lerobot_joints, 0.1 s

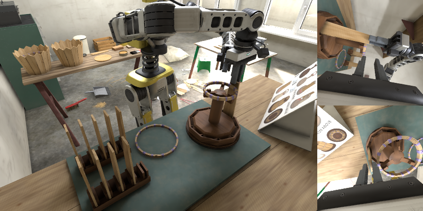R joints 107 17 -102 84 -72 83 77, 473 -33 228, 1 3 -100, -22 -98 -3, 14. L joints 42 61 -67 127 9 5 -39, 393 37 233, 40 -92 0, 0 0 100, 26. Torso joints 469. Base. Camera 702 -682 568, -57 57 -59, 72 70 -1
{"right_j1.pos": 107.4, "right_j2.pos": 16.9, "right_j3.pos": -102.4, "right_j4.pos": 83.5, "right_j5.pos": -72.3, "right_j6.pos": 83.1, "right_j7.pos": 76.7, "right_grip.pos": 13, "left_j1.pos": 41.8, "left_j2.pos": 61.3, "left_j3.pos": -67.2, "left_j4.pos": 127.5, "left_j5.pos": 9.1, "left_j6.pos": 5.3, "left_j7.pos": -38.8, "left_grip.pos": 23, "t1.pos": 469.0, "forward.pos": 0.0, "left.pos": 0.0, "turn_left.pos": 0.0}

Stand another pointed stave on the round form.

{"right_j1.pos": 108.6, "right_j2.pos": 18.4, "right_j3.pos": -103.6, "right_j4.pos": 85.1, "right_j5.pos": -71.4, "right_j6.pos": 82.4, "right_j7.pos": 76.2, "right_grip.pos": 13, "left_j1.pos": 41.9, "left_j2.pos": 61.3, "left_j3.pos": -67.2, "left_j4.pos": 127.5, "left_j5.pos": 9.1, "left_j6.pos": 5.3, "left_j7.pos": -38.8, "left_grip.pos": 23, "t1.pos": 468.4, "forward.pos": -0.2, "left.pos": 0.0, "turn_left.pos": 0.0}
